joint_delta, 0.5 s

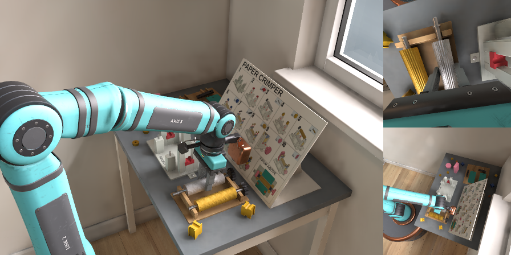R joints 0 -8 128 2 67 16, 496 8 36, -13 4 -99, 29 96 0, 35. Camera -136 -617 903, 54 59 -60, 73 -68 0

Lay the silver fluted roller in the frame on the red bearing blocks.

R451474410474619338490
